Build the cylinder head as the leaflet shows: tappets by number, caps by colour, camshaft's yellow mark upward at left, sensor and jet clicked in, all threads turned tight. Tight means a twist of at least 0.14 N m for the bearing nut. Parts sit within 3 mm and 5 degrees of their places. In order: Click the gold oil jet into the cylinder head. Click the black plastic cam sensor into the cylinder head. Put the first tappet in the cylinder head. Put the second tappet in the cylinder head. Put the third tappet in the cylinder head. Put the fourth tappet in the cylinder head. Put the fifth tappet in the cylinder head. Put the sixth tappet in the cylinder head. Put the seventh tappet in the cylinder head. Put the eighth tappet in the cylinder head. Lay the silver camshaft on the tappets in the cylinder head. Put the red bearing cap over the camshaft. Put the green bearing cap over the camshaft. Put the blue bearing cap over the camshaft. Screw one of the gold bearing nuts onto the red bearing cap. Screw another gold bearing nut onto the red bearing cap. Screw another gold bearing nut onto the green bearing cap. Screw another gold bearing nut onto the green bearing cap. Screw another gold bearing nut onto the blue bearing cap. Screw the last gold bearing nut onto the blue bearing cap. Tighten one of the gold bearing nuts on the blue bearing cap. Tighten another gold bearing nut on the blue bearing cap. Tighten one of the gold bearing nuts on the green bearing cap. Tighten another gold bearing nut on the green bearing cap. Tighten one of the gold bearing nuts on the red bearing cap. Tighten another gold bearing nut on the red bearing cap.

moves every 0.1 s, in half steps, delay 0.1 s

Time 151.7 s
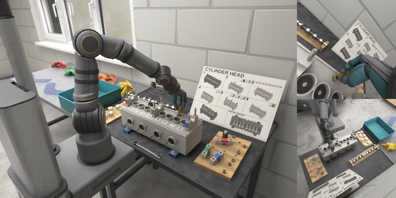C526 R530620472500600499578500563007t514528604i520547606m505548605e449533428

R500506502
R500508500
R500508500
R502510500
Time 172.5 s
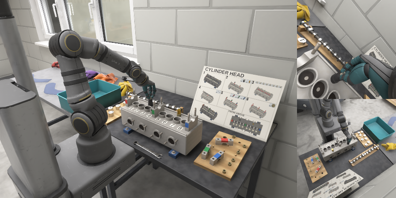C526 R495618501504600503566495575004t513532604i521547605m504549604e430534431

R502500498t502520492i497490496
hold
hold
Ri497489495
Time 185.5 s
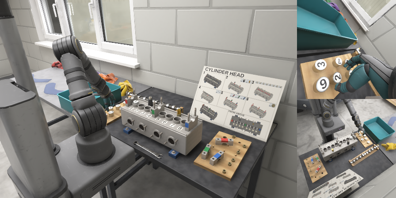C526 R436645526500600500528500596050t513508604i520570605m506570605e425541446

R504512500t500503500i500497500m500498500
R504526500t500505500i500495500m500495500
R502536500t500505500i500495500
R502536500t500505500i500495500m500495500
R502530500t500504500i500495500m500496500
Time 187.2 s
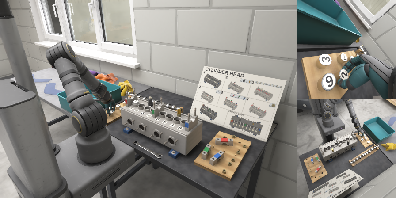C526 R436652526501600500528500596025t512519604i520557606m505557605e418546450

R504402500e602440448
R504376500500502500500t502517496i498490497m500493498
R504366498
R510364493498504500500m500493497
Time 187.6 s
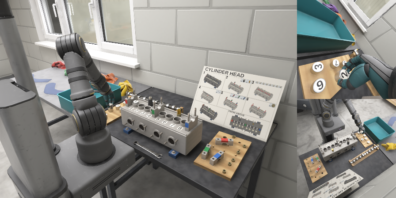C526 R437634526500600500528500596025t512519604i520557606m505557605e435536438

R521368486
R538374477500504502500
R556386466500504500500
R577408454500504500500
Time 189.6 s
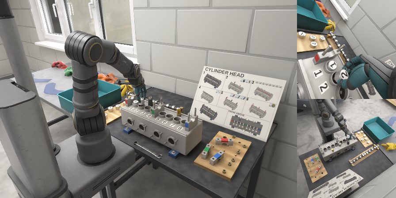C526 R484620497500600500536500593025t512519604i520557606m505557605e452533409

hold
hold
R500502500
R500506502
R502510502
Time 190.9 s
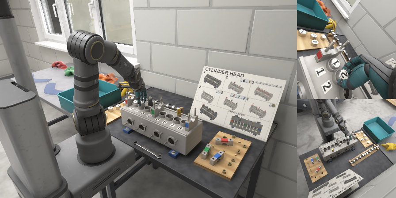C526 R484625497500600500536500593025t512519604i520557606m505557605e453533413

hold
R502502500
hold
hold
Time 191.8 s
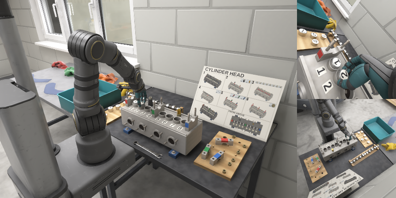C526 R484625497500600500536500593027t512518605i520557606m505557605e453533413

R500486500t500499500i500503500m500503500
R500468500t500498500i500503500m500503500
R498436502t500493500i500509500m500509500
R492410505t501491500i500511500m500511501
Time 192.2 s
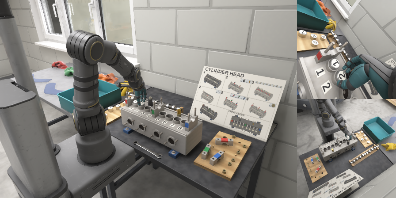C526 R484620497499600500536500593035t512515605i520562606m505562605e452533409

R477394514e498508448
R456398523t500496500m500504500
R429434537t500499500
R407476547
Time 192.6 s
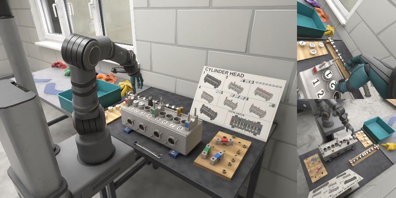C526 R477603501500600500536500593050t513508605i520571606m505570605e451534403

R396522552
R398548552
R401566549
R403572549
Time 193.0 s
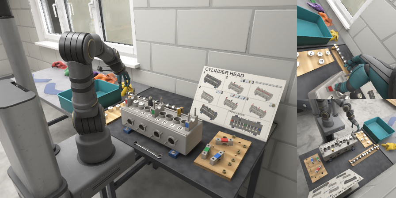C526 R458609510500600500536500593050t513508605i520571606m505570605e446532413

R405574549
R405574547
R405574547
R405572547
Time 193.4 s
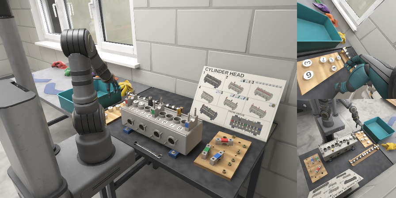C526 R441623519500600500536500593050t513508605i520571606m505570605e441532428

R405572547
R409572545e446534582
R426570536
R450564526
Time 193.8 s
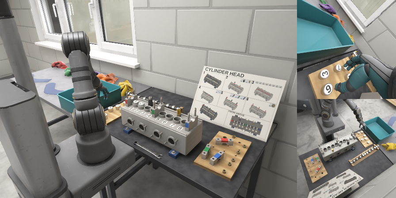C526 R424636527500600499536501593050t513508605i520571606m505570605e432538444

R477550514
R492534505500500500500
R502520500
R502512500
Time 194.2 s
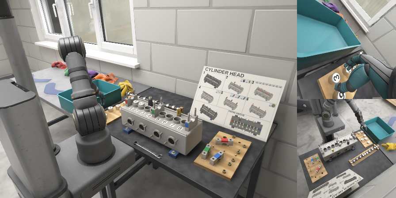C526 R420643529500600500536500593050t513508605i520571606m505570605e428541448

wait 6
R504498500
hold
hold
hold
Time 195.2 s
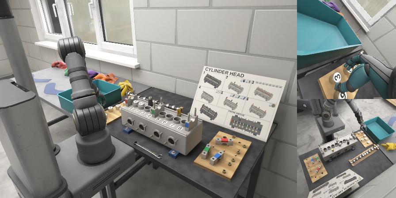C526 R421645529500600500536500593050t513508605i520571606m505570605e427542449

R502512500t500502500i500499500m500497500
R504524500t500505500i500496500m500495500
R504536500m500495500
R502536500t500505500i500496500m500495500
R502530500t500504500i500495500m500495500
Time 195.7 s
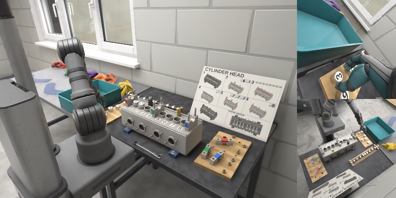C526 R421649529500600499536500593042t513512605i520568606m505566605e424545452

R502522500t500504500i500494500m500495500
Rt500504500i500494500m500495500
R502504500t500504500i500494500m500495500
Rt500505500i500493500m500495500
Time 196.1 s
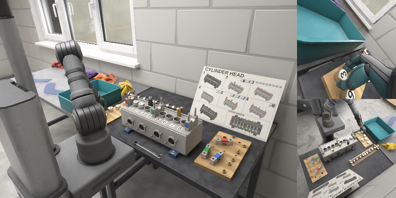C526 R421653529500600500536500593031t513517605i520561606m505559605e422546453

Rt500505500i500493500m500495500
Rt500502499i500498499m500499499
Rt501508498i499496499m500498499
Rt501515496i499494498m500495498
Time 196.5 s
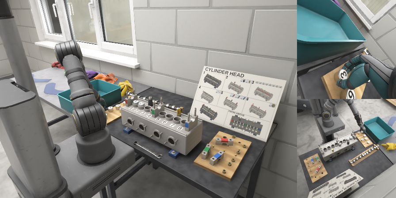C526 R421653529500600500536500593028t513517605i521557606m505557605e422546453

R502496500t501518496i499491498m500493498
R502482500i499491497
R502462500i498490497m500492497
R502430500
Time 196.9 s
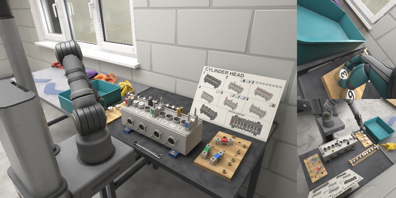C526 R421651529500600500536500593025t512519604i521557606m505557605e424545452

R502402500t502517496
R502378500
R504368498
R514366493
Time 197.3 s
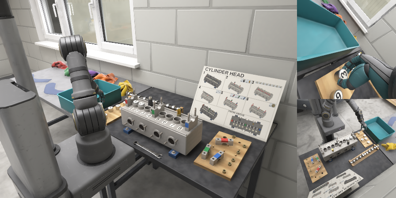C526 R421637529500600500536500593025t513519604i520557605m506556605e431539446

R525368486500500500500
R544376477500506500500
R564388465500514500500
R585410454500522500500
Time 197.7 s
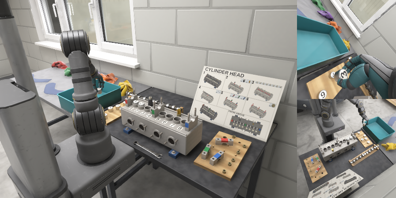C526 R425613527500600500537500593025t513519605i520557605m506556605e438534433

R600432446500528500500
R612458440500532500500
R620478437498532500500
R622492435498532500500
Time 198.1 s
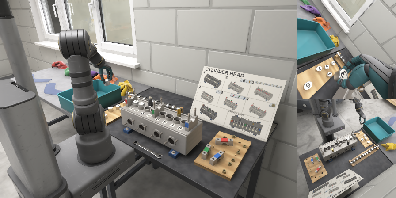C526 R441599518500600501551500586025t513519605i520557605m506556605e442532419

R622496435498532500500
R622498435500532498500
R620500435500532498500
R620506435500532498500e505506466
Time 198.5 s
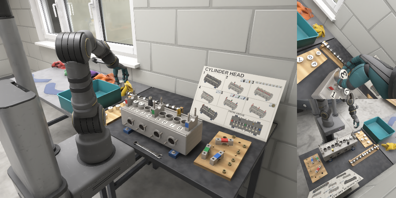C526 R465598504500600500569500572025t513519605i520557605m506556605e444533406

R618514437498532500500
R608538442498532500500
R595564451498530500500
R566586465500524498500
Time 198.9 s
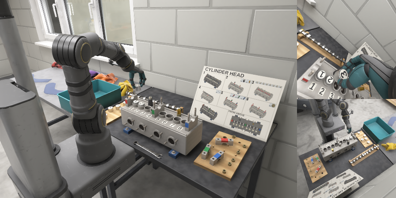C526 R484601494499600500581501559025t513519605i520557605m506556605e445533404

R539588479500518498500
R515570491
R506546498500504500500
R502524500
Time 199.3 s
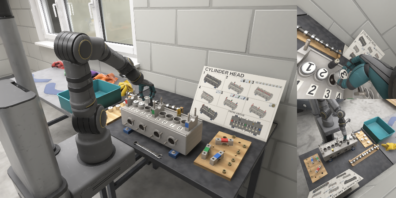C526 R493616489500600500587500549025t513519605i520557605m506556605e444532411

R502514500
R502508500
hold
hold
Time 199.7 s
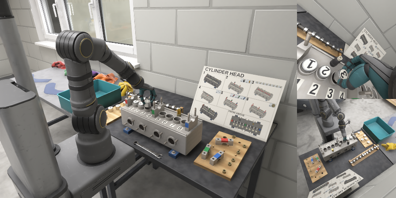C526 R493620489500600500588500548025t513519605i520557605m506556605e444532413

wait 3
R502502500
R502504500
R502508500
R502508500
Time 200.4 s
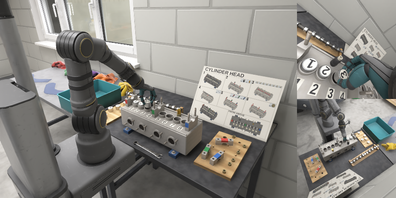C526 R493620489500600500587500548025t513519605i520557605m506556605e444532413

R502510498
R502510498
R502512500
R502512500
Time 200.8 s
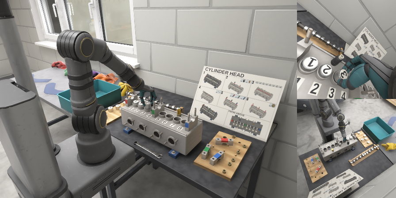C526 R493622489500600500587500549025t513519605i520557605m506556605e444532415

R502512500
R500512500
R502510500
hold
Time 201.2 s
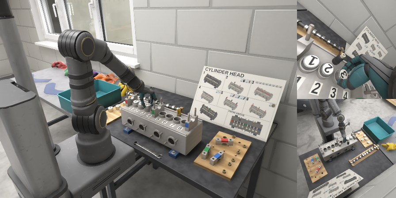C526 R493624489500600500587500549025t513519605i520557605m506556605e444532417

R502500500
hold
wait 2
Rt502513497i499493498m499494498
Rt501504499i500498499m500498499
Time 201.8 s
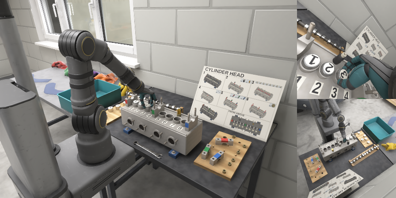C526 R493625489500600500587500548025t513519605i520557605m506556605e445532417

Rt500499500i500501500m500501500
R502498500t499499500i500501500
R502486500t499499500i500502500m500502500
R500468502t500498500i500502500m500503500
